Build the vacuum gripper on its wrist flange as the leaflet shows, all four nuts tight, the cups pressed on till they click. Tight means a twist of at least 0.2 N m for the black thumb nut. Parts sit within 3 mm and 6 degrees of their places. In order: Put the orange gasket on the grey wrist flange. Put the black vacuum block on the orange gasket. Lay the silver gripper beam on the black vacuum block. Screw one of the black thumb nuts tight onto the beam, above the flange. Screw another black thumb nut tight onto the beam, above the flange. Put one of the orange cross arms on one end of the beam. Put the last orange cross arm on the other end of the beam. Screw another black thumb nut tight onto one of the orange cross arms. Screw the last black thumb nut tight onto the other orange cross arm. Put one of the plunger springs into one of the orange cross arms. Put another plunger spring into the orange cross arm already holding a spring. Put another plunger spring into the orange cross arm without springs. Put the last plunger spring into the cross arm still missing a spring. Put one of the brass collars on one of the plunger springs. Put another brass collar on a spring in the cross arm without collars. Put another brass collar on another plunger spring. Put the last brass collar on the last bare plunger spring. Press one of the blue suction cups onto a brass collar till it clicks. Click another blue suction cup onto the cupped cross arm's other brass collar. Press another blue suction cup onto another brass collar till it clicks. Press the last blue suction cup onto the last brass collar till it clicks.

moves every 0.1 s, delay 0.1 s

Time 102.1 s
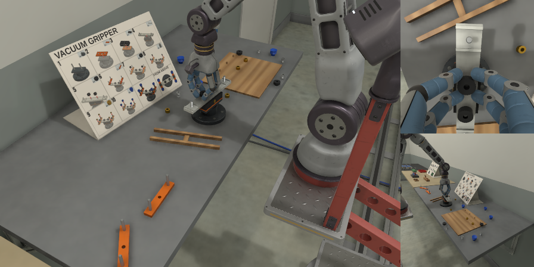C540 R501657490500600500411500545010t518487646i518513647m482513647r482487647e562534450

R500500500500443499500
R500500500500443499500
R500500500500443500500
R500500500500443500500
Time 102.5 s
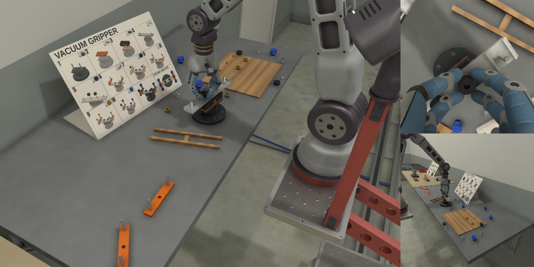C540 R501657490500600500407500464010t518487646i518513647m482513647r482487647e561534450

R500500500500443500500
R500500500500442500500
R500500500500442500500
R500500500500443500500
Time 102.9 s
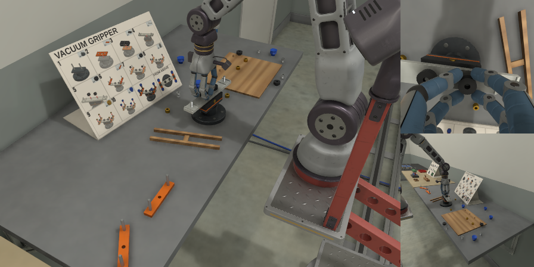C540 R501657490500600500465500406010t518487646i518513647m482513647r482487647e562534450

R500500500500443500500
R500500500500443500500
R500500500500447500500
R500500500500466500500
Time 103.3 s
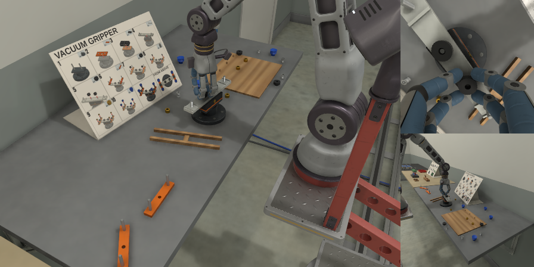C540 R501657490500600500536500407010t518487646i518513647m482513647r482487647e562534450

R500500500500487500500
hold
hold
R500500500500501500500t500501500i500498500m500498500r500502500
R500500500500502500500t500504500i500495500m500495500r500505500
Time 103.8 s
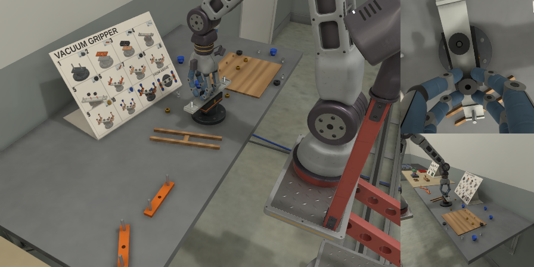C540 R501657490500600500570500429010t518487646i518513647m482513647r482487647e562534450

R500500500500504500500t500504500
R500500500500510500500t500504500i500495500m500495500r500505500
R500500500500528500500t500504500i500495500m500495500r500505500
R500500500500546500500t500504500i500495500m500499500r500505500
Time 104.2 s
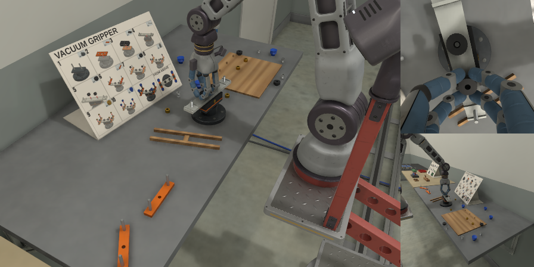C540 R501657490500600500565500424003t518491646i518509647m482509647r482491647e562534450

R500500500500554500500t500503499i500495498m500494498r500504498
R500500500500556500500t500509496i500486494m500485493r500513494
R499500500500557500500t500515492i500478488m500476488r500521488
R499500500500557500500t500516492i500477487m500475486r500523487
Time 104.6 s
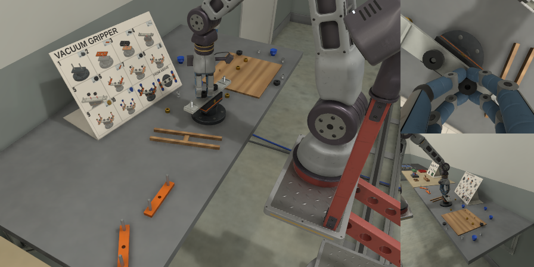C540 R501657490500600500498500400000t518493646i518506647m482507647r482495646e562534450

R499500501500557500500m500476487
R499500501500557500500
R499499501500557500500
R499499500500557500500
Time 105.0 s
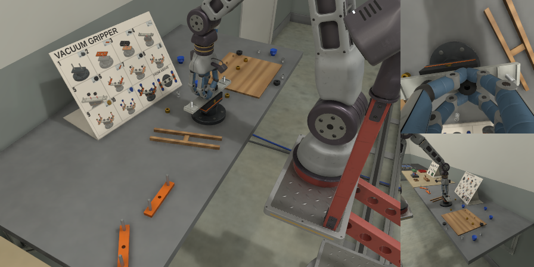C540 R501658490500600500432500427000t519495645i518503646m482506646r482495646e561534450

R499500500500557500500
R500500501500556500500
R500499501500556500500
R500499500500557500500
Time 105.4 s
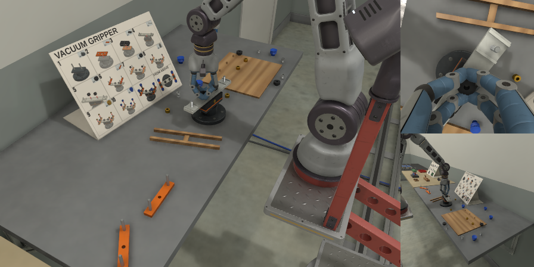C540 R501658490500600500401500511000t519495646i518503646m482504646r482497645e561534450

R500500500501557500500
R500500500501557500500
R500500500500557500500
R500500500500557501500
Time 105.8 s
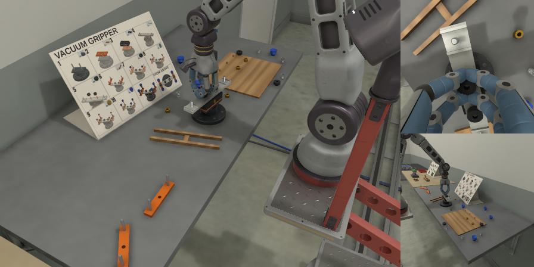C540 R501658490500600500433500574000t519495646i518503645m482504646r482497645e561534450

R500500500500557501500
R499499500500557500500
R499500500500557500500
R499500500500556500500
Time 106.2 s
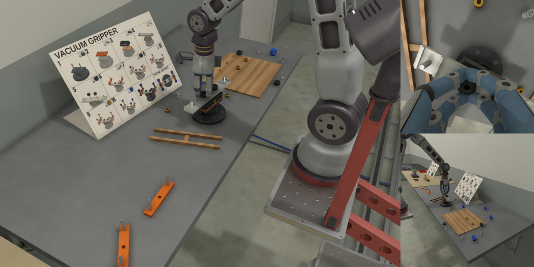C540 R501658490500600500521500598000t519495646i518503645m482504646r482497645e561534450

R499499500500556500500
R499500500500557500500
R499500500501557500500
R499499501500557500500r500520489
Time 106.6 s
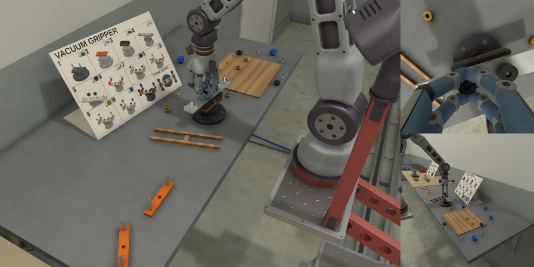C540 R501658490500600499586500551000t519495646i518503645m482505646r482498645e561534450

R499500501500557500500
R499500500500553500500
R500499500501534500500
hold
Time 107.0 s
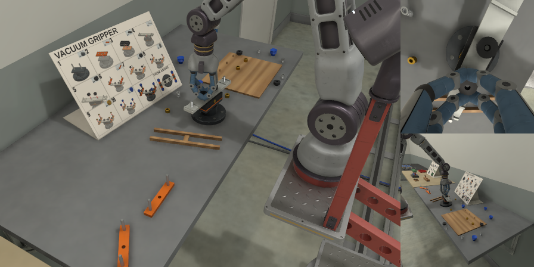C540 R501658490500600499596500473000t519496645i518502645m482505647r482498645e561534450

R500500500500502500500t499511494i500483490m500480489r500516491
Rt499509496i500486493m500483492r500513494
hold
Rm500484492
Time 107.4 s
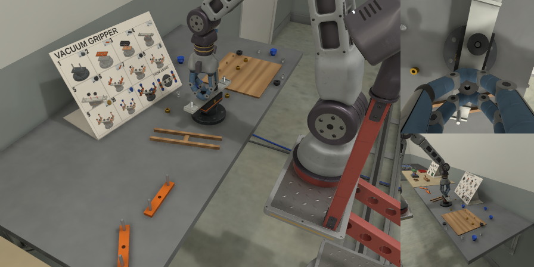C540 R501658490500600500593500462000t519496645i518503645m482505647r482498645e561534450

R499500501500499500500t500505497i500492495m500489494r500508495
R499500501500495500500t500497499i500502499m500500498r500497499
R500500500500476500500t500492501i500509501m500507500r500490501
R500499500500455500500t499490502i500511502m500508501r500489502
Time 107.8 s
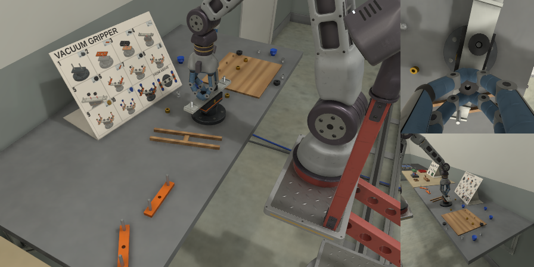C540 R501658490500600499594499465000t519496645i518503645m482505646r482498645e561534450

R500499500500445500500t499491502i500510501m500510501r500489502
R500500500500443500500t499496501i500507501m500508501
R500501500500443500500t500499500i500502500m500503500r500498500
R500500500500443500500t500501500i500499500m500499500r500501500
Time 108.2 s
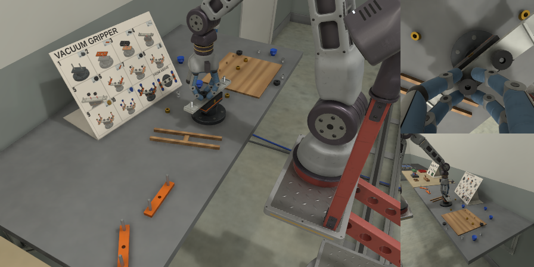C540 R501658490500600500593500536013t518486647i518514647m482514647r482486647e561534450

R500500500500442500500
R500500500500442500500t500501500
R500500500500443500500i500499500
R500500500500443500500
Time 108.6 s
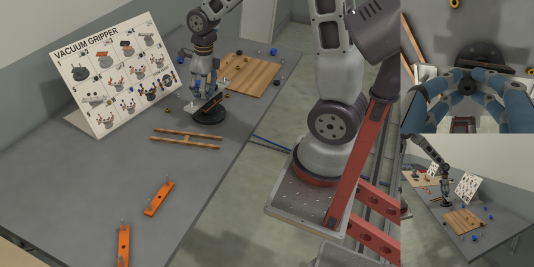C540 R501658490500600500535500594011t518486647i518514647m482513647r482487647e561534450

R500500500500443500500
R500500500500443500500
R500500500500443500500
R500500500500443500500
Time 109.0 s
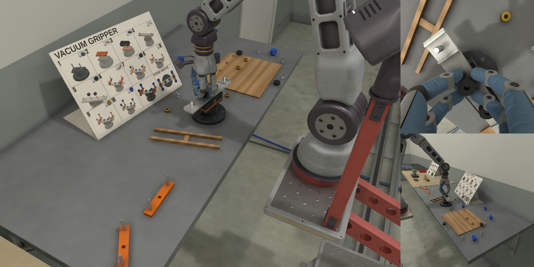C540 R501658490500600500464500593010t518487647i518513647m482513647r482487647e561534450

R500500500500443500500
R500500500500443499500
R500500500500443499500
R500500500500442500500
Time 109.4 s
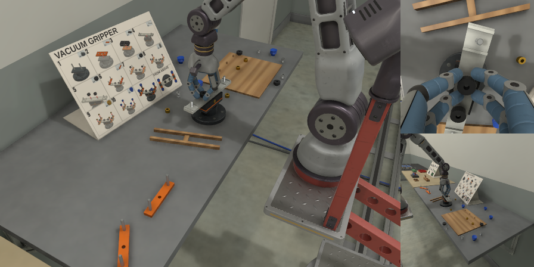C540 R501658490500600500404500526010t518487647i518513647m482513647r482487647e562534450

R500500501500442500500
R500500500500443500500
R500500500500443500500
R500500500500443500500
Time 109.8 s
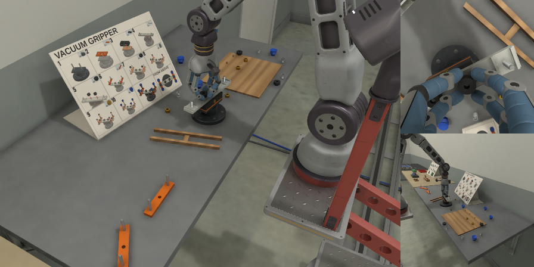C540 R501658490500600500416500446010t518487647i518513647m482513647r482487647e562534450

R500500500500443499500
R500500500500443499500
R500500500500443500500
R500500500500443500500
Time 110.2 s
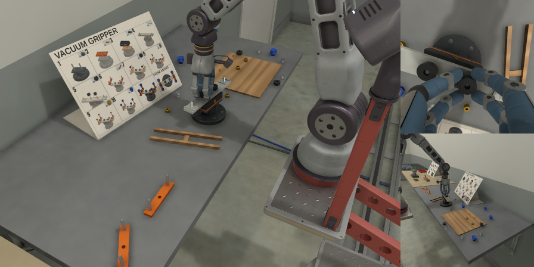C540 R501658490500600500484500401010t518487647i518513647m482513647r482487647e561534450

R500500500500443500500
R500500500500446500500
R500500500500466500500
R500500500500487500500
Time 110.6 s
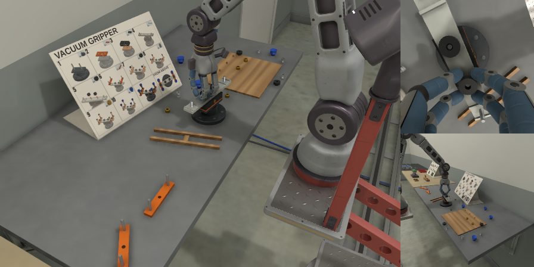C540 R501658490500600500554500416010t518487647i518513647m482513647r482487647e561534450

hold
hold
R500500500500501500500t500502500i500498500m500498500r500502500
R500500500500502500500t500506500i500495500m500495500r500505500
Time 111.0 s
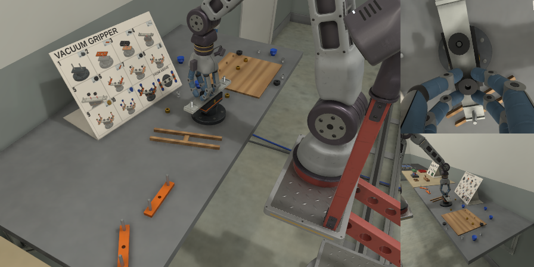C540 R501658490500600500570500429010t518487647i518513647m482513647r482487647e561534450

R500500500500504500500i500495500r500505500
R500500500500510500500t500506500i500495500m500495500r500505500
R500500500500528500500t500505500i500500499m500495500r500506500
R500500500500546500500t500503498i500495498m500496498r500504498
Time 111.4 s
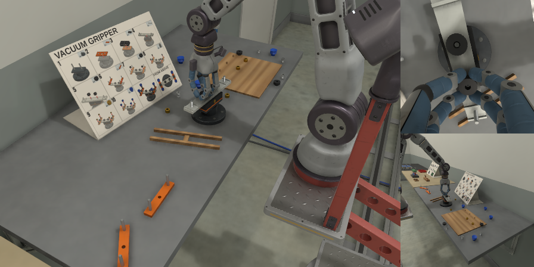C540 R501658490500600500564500423002t518492647i518510647m482509647r482491647e561534450

R500500500500554500500t500508495i500487494m500488494r500511494
R500500500500556500500t500513492i500479490m500480489r500518489
R500500500500557500500t500515492i500478488m500478488r500520488
R499499500500557500500
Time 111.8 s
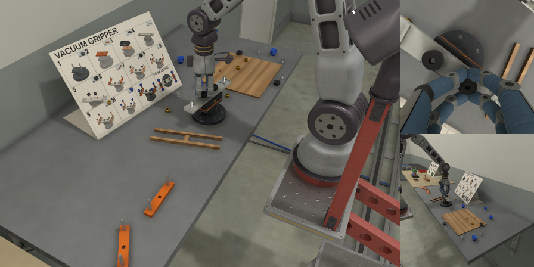C540 R501658490500600500497500400000t519495646i518506646m482507646r482495645e561534450

R499499500500557500500
R499499500501557500500
R499499500501557500500
R499499500500556501500
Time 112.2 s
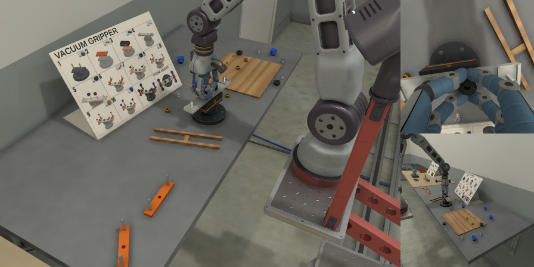C540 R501658490500600500424500435000t519495646i518505645m482506646r482495645e561534450

R500499501500556501500
R500499501500557500500
R500499500500557500500
R500499500500557500500
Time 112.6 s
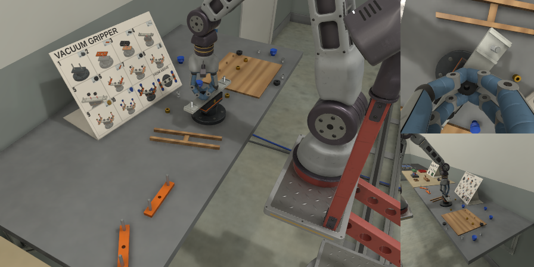C540 R501658490500600500401500512000t519496645i518503644m482506646r482495645e561534450

R500499500500557500500
R500499500500557500500
R500499500500556500500
R500499500500556500500
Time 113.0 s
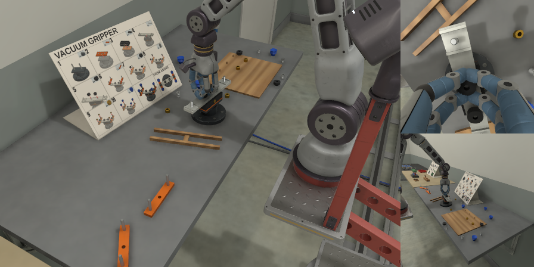C540 R501658490501600500434500575000t519496645i518503644m482506646r482495645e561534450

R500499500500557500500i500483491
R500499500500557501500
R500499500500557501500
R499499500500557500500i500483490
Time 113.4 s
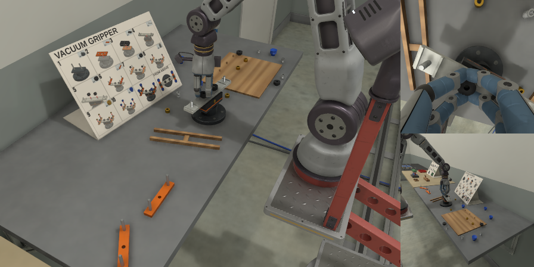C540 R501658490500600499520501598000t519496645i518503644m482506646r482495645e561534450

R499499500500557499500t499513493r500520490
R499499500500556500500i500482490
R499499500501556500500
R499499500501557500500r500517490
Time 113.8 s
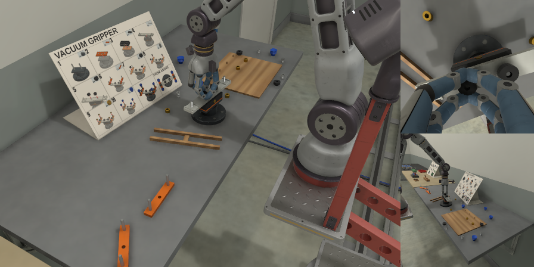C540 R501658490500600499586500551000t519496645i518503644m482504645r482498645e561534450

R499499501500557500500t500513493
R500499501500553500500
R500499500500534500500
Rm500480489
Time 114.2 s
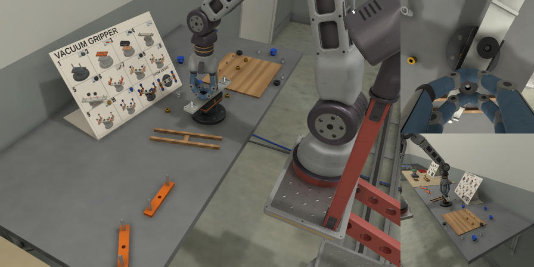C540 R501658490500600500596500473000t519496645i518503645m482505645r482499644e561534450

R500499500500502500500
Rt499509496i500488494m500487494r500511495
Ri500487493m500486493r500512494
R500499501500499500500t499505497i500492495m500491495r500507496
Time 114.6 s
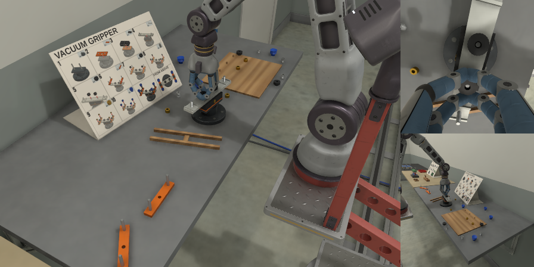C540 R501658490500600500593500462000t519497645i518503645m482504645r482498645e561534450

R500499501500495500500t499497499i500502499m500501499r500497499
R500499500500476500500t499491501i500509501m500508501r500490501
R500499500500455500500t499490502i500510502m500510502r500489502
R500499500500444500500t499490502i500509502m500511502r500489502
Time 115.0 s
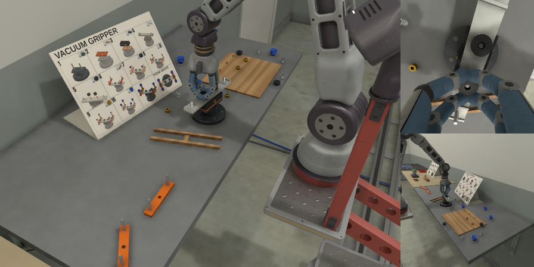C540 R501658490500600500597500476000t519494645i518506645m482505644r482495645e561534450

R500500501500443500500t500495501i500507501m500510502r500494501
R500500500500443500500t500499500i500502500m500504501r500498500
R500500500500443500500i500499500m500499500r500501500
R500500500500443500500t500502500
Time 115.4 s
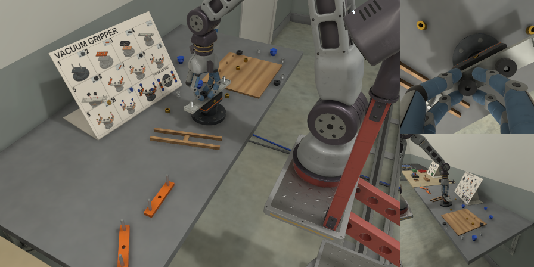C540 R501658490500600500584500555014t518485647i518515647m482516647r482485646e561534450

R500501500500443500500
R500500500500443500500
R500500500500442500500
R500500500500442500500
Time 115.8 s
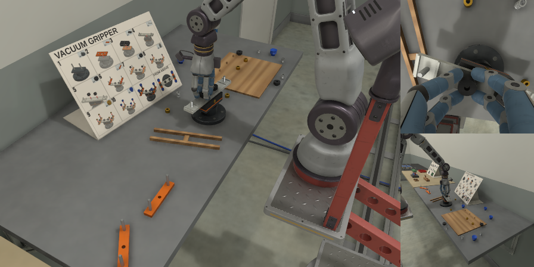C540 R501658490500600500516500599010t518487647i518513647m482513646r482487646e561534450

R500500500500443500500
R500500500500443500500
R500500500500443500500
R500500500500443499500
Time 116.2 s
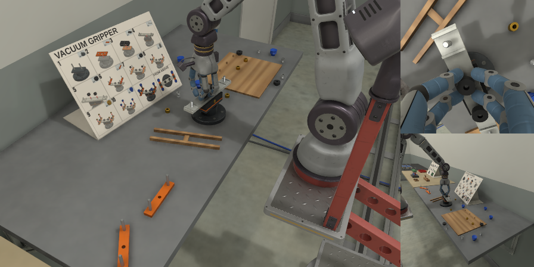C540 R501658490500600500445500584010t518487647i518513647m482513646r482487646e561534450

R500500500500443499500
R500500500500443500500
R501500500500443500500
R500500500500443500500
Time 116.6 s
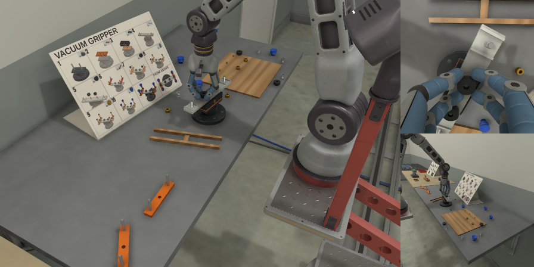C540 R501658490500600500400500505010t518487647i518513647m482513646r482487646e561534450

R500500500500443500500
R500500500500443500500
R500500500500443500500
R500500500500442500500
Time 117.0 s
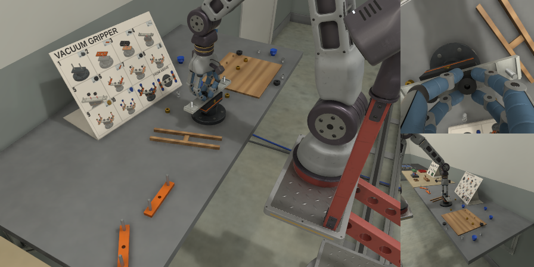C540 R501658490500600500429500430010t518487647i518513647m482513646r482487646e561534450

R500500500500442500500
R500500500500443500500
R500500500500443500500
R500500500500443500500
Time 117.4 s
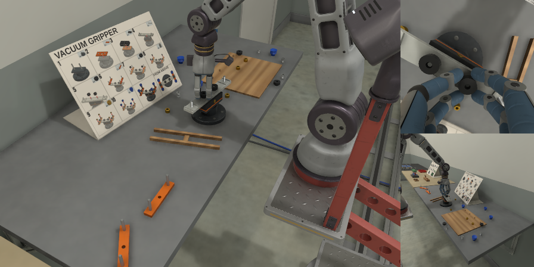C540 R501658490500600500505500400010t518487647i518513647m482513646r482487646e561534450

R500500500500447500500
R500500500500466500500
R500500500501487500500
hold
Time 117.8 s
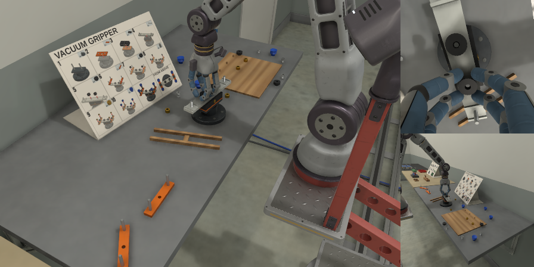C540 R501658490500600499566500425010t518487647i518513647m482513646r482487646e561534450

R500500500500500500500
hold
hold
R500500500500501500500t500502500i500498500m500499500r500501500
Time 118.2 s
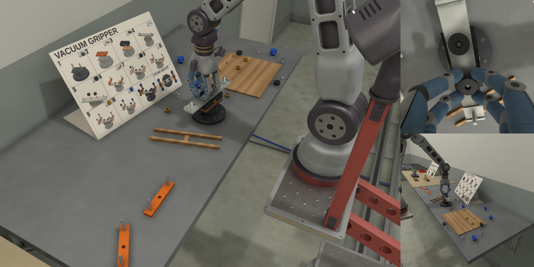C540 R501658490500600500570500428010t518487647i518513647m482513646r482487646e561534450

R500500500500502500500t500505500i500495500m500495500r500504500
R500500500500504500500
R500500500500510500500t500505500i500495500m500495500r500504500
R500500500500528500500t500505500i500499500m500495500r500505500
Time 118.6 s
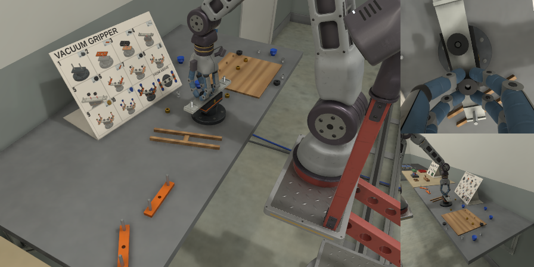C540 R501658490500600500568500426003t518491647i518510647m482510647r482489646e561534450

R500500500500545500500m500495500
R500500500500554500500t500501500m500499500r500505500
R500500500500557500500t500506497i500490496m500491496r500507497
R500500500500557500500t500512494i500481491m500482491r500515492
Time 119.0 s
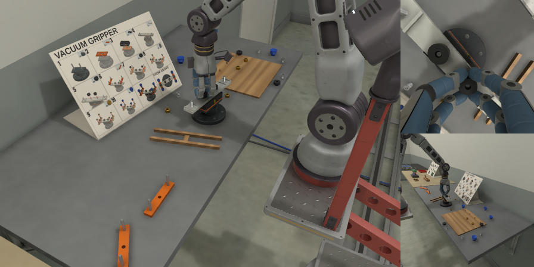C540 R501658490500600500518500402000t518494647i518509647m482508648r482493647e561534450

R499500499500557500500t500517490i500476487m500476486r500521487
R499500500500557500500t500517491i500477488m500476487
R499500500500557500500i500480489
R500499501500557500500t499514493m500481489r500518490
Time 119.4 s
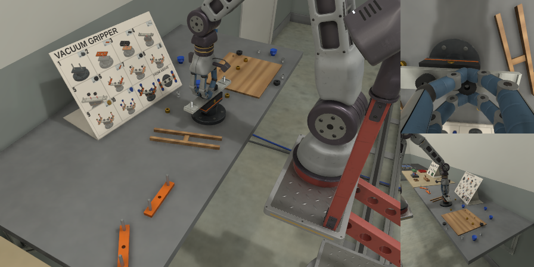C540 R501658490500600500439500421000t519497645i518503644m482503645r482497644e561534450

R500499500500556500500
R500499500500556501500
R500499500500557501500
R500499500500557500500
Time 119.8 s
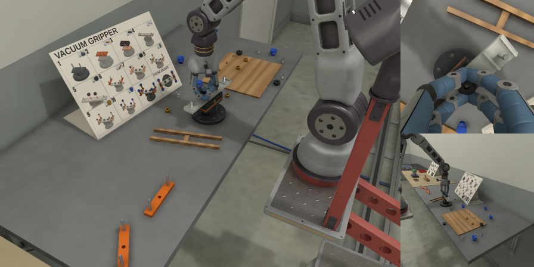C540 R501658490500600500400500491000t519497646i518503645m482503645r482497645e561534450

R500500500500557500500
R500500500500557500500
R500499500500557500500
R500499500500557500500
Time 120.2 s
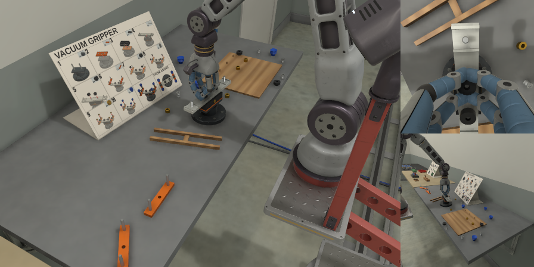C540 R501658490500600500426500568000t519496646i518503645m482503645r482497645e561534450

R499499500500556500500
R499500500500556500500
R499500500500557500500
R499499500500557500500
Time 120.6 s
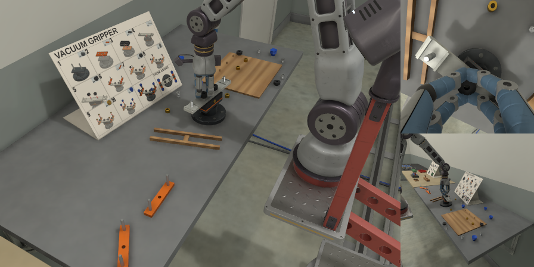C540 R501658490500600500489500599000t519496646i518503645m482503645r482497645e561534450

R499499500500557500500m500480489
R499500500501557500500
R499500500500557500500
R499499501500557500500
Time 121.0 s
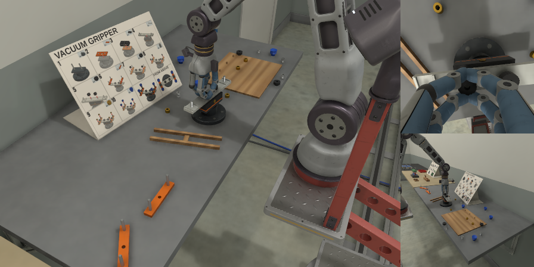C540 R501658490500600500574500567000t519496646i518503645m482504645r482498644e561534450

R499499501500557500500t499514493i500483491m500481490r500515492
R499500500501556500500t499515491i500481489m500479488r500517490
R500500500500553500500t499515492
R500500500500534500500r500518490
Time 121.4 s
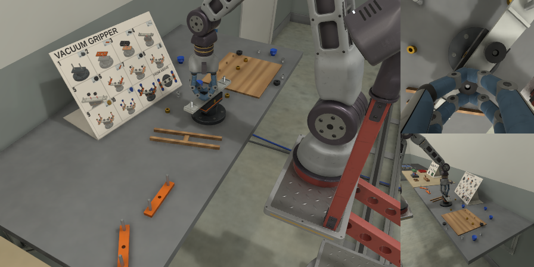C540 R501658490500600499600500501000t519497646i518503645m482505646r482498644e561534450

hold
Rt499513493i500484491m500482490r500514492
R500499500500500500500t499511494i500486493m500484492r500512494
Rt499510495i500487494m500485493r500511495
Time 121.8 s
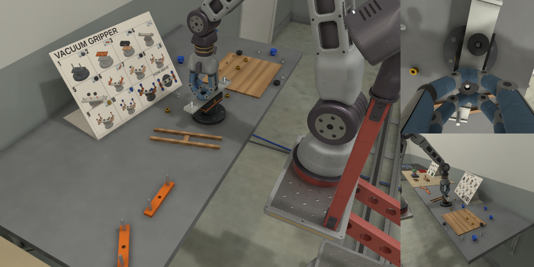C540 R501658490500600499593500462000t519497646i518503645m482504646r482498644e561534450

R499500501500499500500t499506496i500492496m500491495r500506496
R499500501500495500500t499497499i500502500m500501499r500497500
R500499500500475500500t499491501i500509502m500508501r500491502
R500499500500453500500t499489502i500510502m500510502r500489503
